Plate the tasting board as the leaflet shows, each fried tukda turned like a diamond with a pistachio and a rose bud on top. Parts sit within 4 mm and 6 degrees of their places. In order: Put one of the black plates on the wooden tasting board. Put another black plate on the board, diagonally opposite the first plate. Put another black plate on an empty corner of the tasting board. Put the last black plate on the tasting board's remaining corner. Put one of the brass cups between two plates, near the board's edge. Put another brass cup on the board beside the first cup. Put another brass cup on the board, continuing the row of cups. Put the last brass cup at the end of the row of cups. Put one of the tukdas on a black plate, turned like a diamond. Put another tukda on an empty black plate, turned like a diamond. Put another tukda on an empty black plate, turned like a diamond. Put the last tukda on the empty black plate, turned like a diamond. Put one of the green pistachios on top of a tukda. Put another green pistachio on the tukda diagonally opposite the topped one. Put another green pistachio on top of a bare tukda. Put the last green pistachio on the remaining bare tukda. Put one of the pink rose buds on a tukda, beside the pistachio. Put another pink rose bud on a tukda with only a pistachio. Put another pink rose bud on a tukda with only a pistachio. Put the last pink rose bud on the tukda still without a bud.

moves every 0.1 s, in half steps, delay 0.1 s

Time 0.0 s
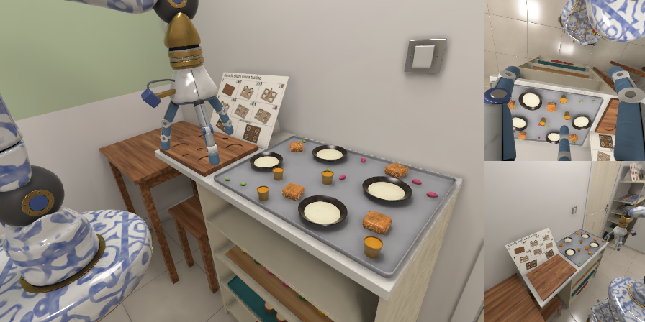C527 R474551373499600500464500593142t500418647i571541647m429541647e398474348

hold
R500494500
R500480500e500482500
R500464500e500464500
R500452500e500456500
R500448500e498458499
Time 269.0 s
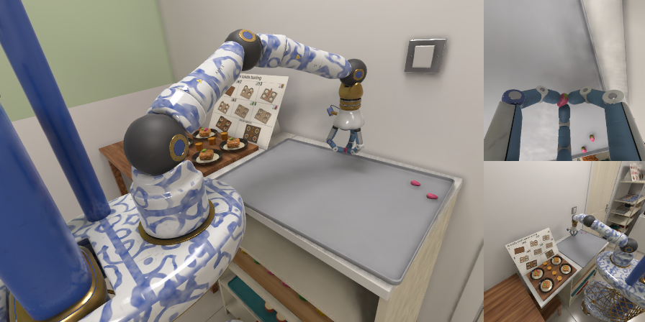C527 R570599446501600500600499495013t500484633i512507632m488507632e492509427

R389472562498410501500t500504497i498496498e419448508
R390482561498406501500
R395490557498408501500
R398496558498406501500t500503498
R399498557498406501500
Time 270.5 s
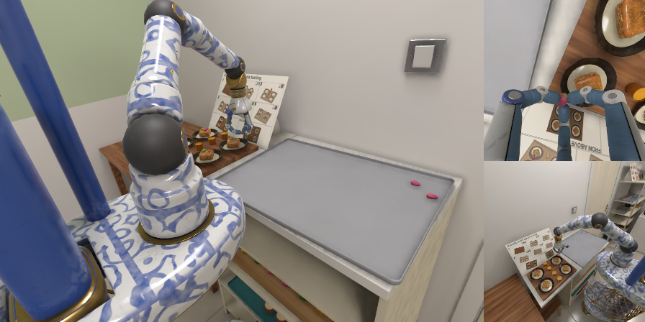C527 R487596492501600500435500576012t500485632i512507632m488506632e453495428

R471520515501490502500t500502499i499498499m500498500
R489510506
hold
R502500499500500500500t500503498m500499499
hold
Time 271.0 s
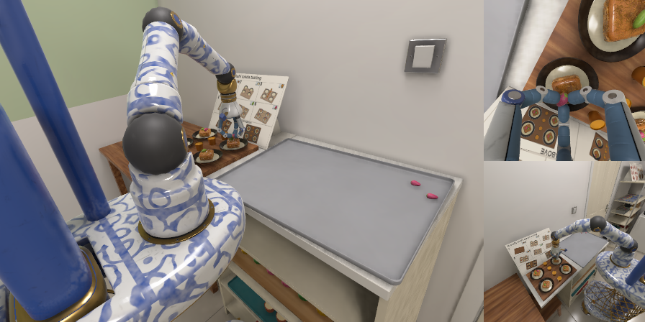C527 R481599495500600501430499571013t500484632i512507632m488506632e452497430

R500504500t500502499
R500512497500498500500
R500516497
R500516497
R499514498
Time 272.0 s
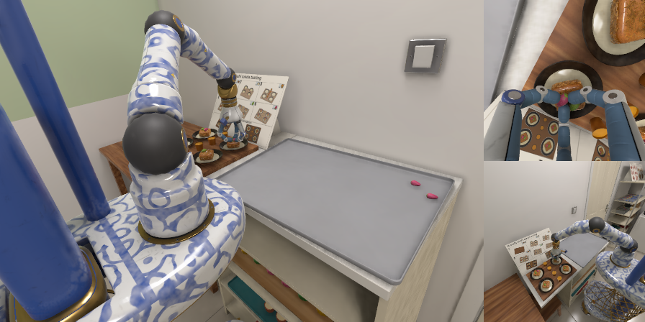C527 R481604494500600500429500571013t500484632i513507632m488507632e452498431

Ri499499500m500499499
hold
Rt500501500i500499500
Rt500499500i500500499m500500501
Ri501500500m499501501
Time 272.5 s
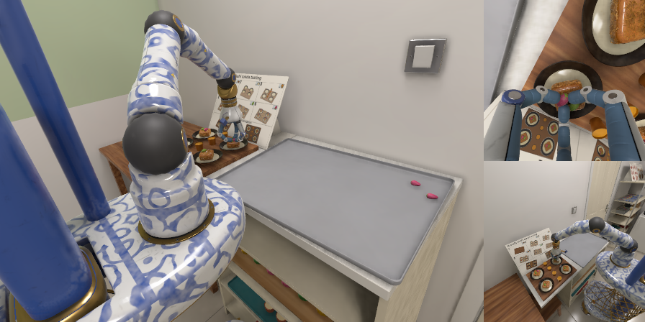C527 R481604494500600500429500571014t500484633i513508633m488506632e452498431

Rt500498500i502501500m498501501
Rt500498500i503501500m497502500
Rt500497500i503501500m497502500
Ri503501500m496502500
R500500500i502501500
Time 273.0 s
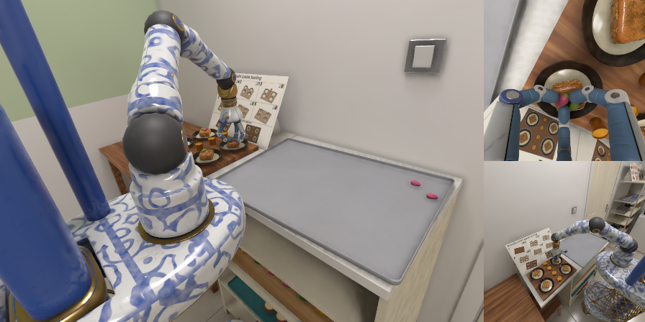C527 R481604494500600500429500571020t500481633i516509633m485508633e452499431

hold
Rm500501500
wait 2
R500486500t500501500i499500500m501500500
R505472496
R525462483
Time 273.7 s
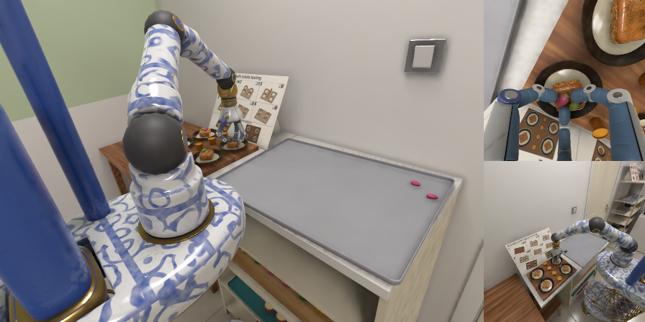C527 R481602495500600501429500571023t500480633i517510633m483510633e452497430

R551464465
R579470445
R599478432499500498500e540468473
R607488426e543476477
R609496424500502497500e549482479
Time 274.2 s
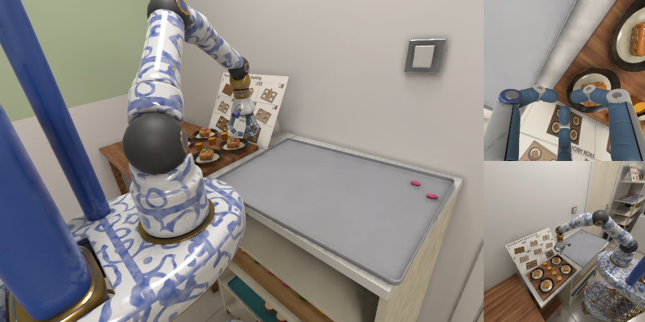C527 R500594482500600501429500571022t500481633i516509632m484510633e462489423

R613498424e555486479
R611498425e556490481
R609500424499500498500e558496483
R609500424e559500481
R609500424500502497500e559504481
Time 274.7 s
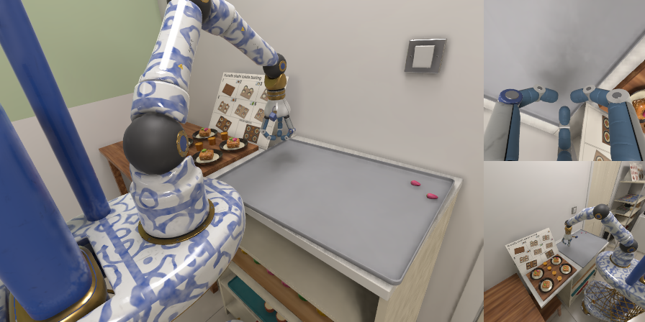C527 R529594462501600501430500571022t500481633i516509632m484510633e477486418

R609500424
R610498423
R613498424499500496500
R612500422
R609500424500502497500e565526479
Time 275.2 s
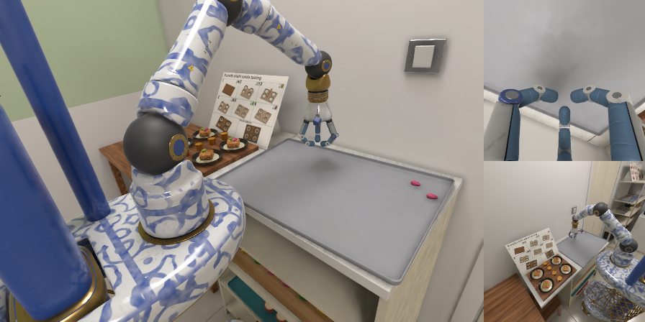C527 R558594442503600501430501572022t500481633i516509632m484510633e495489411

R609500424e567532478
R609500424500500497500e569536471
R610504423e572544466
R609508424500502497500
R609520424
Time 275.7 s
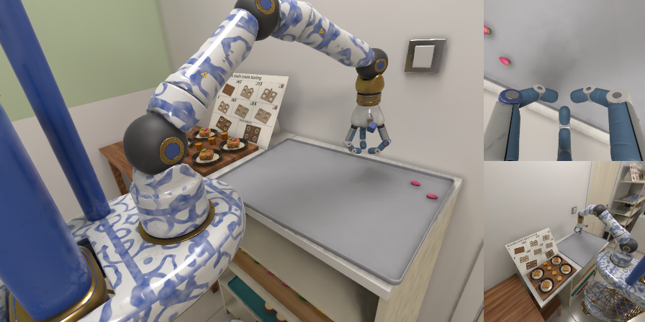C527 R587595422503600501431501572022t500481633i516509632m484510633e514501403

R605532427
R594544436502500496500
R576552450
R548552467
R524544486
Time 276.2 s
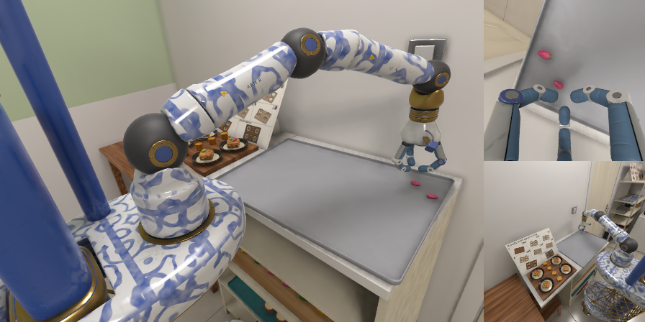C527 R611605405504600502431501572022t500481633i516509632m484510633e531522391

R509526498
R503508500
hold
hold
R494504512499500498500
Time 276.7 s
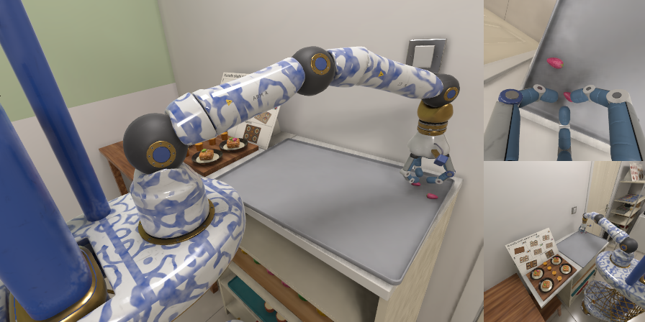C527 R613610404505600502431502572022t500481633i516509632m484510633e532525390

R492510522
R493516521
R496522511
R500518503500502500500
R501512502
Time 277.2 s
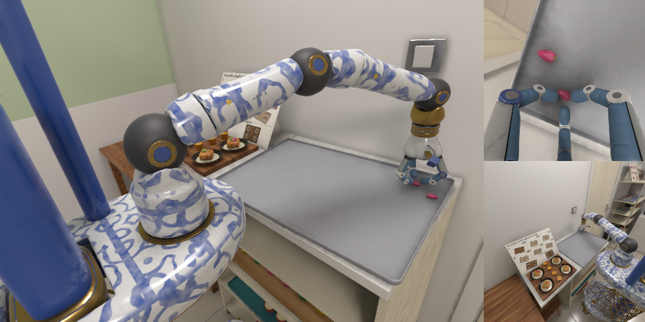C527 R611614408505600501431503572022t500481633i516509632m484510633e532526393

R500506500
hold
hold
hold
Rt500505500i496498500m504497500
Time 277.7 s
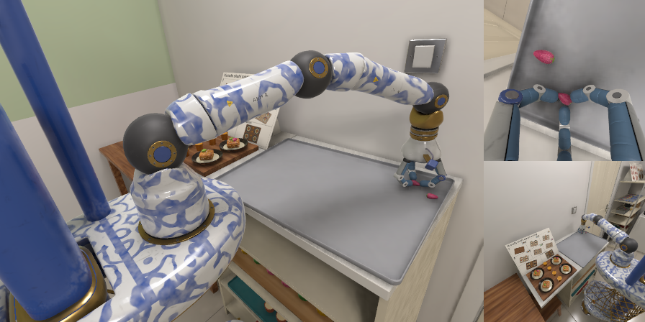C527 R612615408505600501432503573022t500481633i516509632m484510633e532527393

hold
Rt500505500i496497500m505497500
Rt500504500i496497500m505497500
Rt500500499i499499499m502499499
Rm501499498
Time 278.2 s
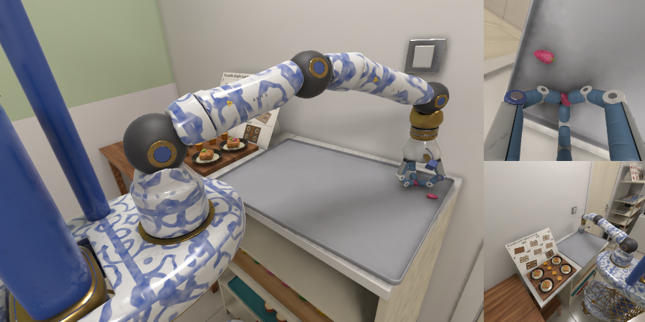C527 R612615408505600501432503573013t500486634i513507633m487507634e532527393

hold
hold
Rm501500499
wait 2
R500500500
hold
R494500499
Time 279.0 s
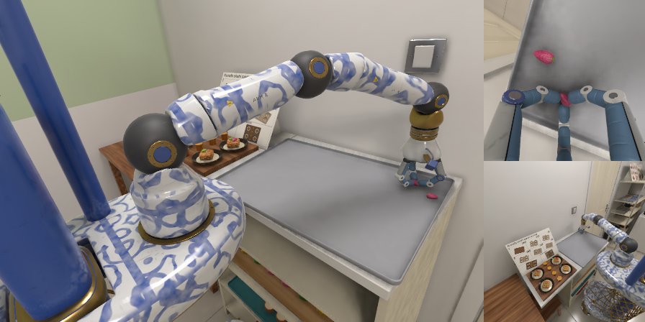C527 R612615408505600501432503573014t500485632i513507632m487507632e532527393

R490500497
R485500497m501500500
R486500496
R490500497
hold
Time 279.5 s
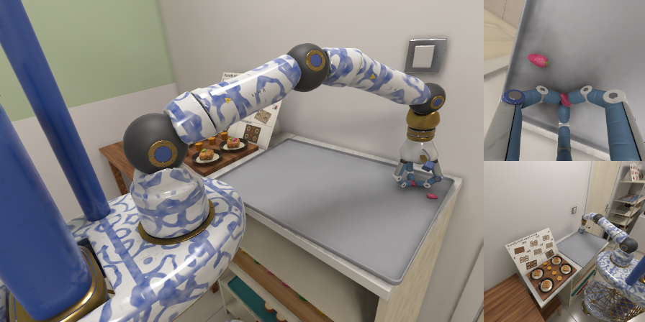C527 R609615407506600501432503573014t500485632i513507632m487507633e530523394

hold
hold
Rm501500500
Ri499500500m501500500
R500498500t500499500i501501500m499501500
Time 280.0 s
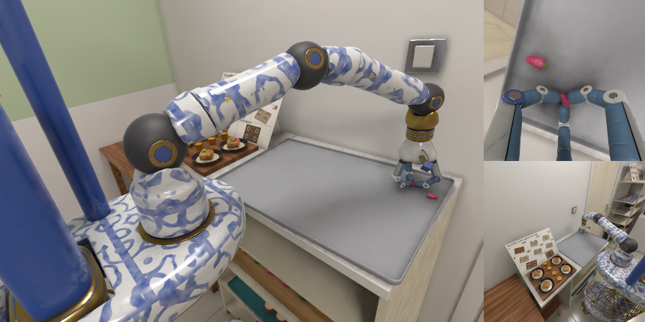C527 R609615407505600501432503573014t500485632i513507632m487507633e530523394

Rt500498500i502501500m498501500
Rt500497500i503501500m497502500
Rt500496500i503502500m497502500
Rt500495500i504503500m496503500
hold
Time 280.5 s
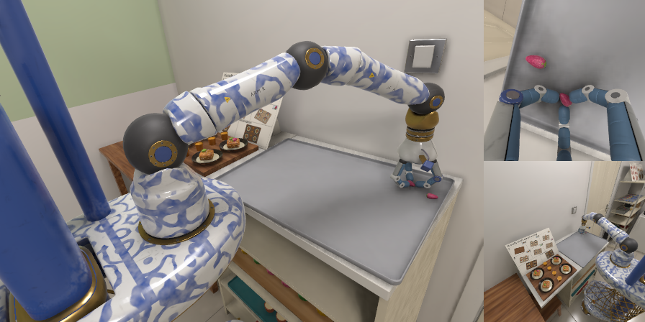C527 R609615407505600501432503573021t500481632i516509632m484509633e530522394

hold
hold
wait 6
R500490500500502500500
R500482500500506500500e495494507
R500484500501518502500
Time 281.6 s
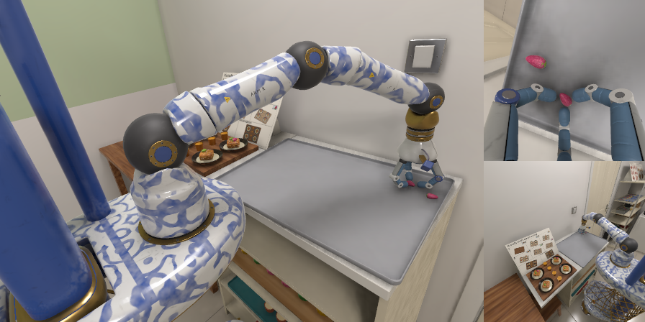C527 R609613407506600501433503574028t500478632i519511632m481511633e530522395

R500492500501532502500
R502496499502552503500
R500496500504568502500
R498496501504582502500
R498496501504588505500
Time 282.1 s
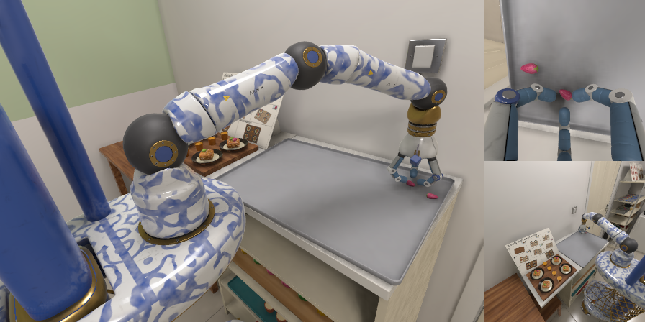C527 R609611407505600501470500595028t500478632i519511632m481511633e529523396

R500496500504592505500
R500496500502592503500e499514511
R498496501502592503500
R498496501502592503500
R500498500502592503500
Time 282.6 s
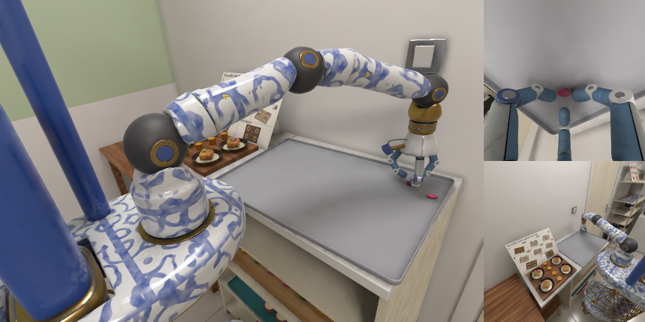C527 R609610407502600500552499586028t500478632i519511632m481511633e529526398

R500498500502590503500
R500496503501580502500
R498496501501566502500
R500498503501550502500
R498500501501534502500
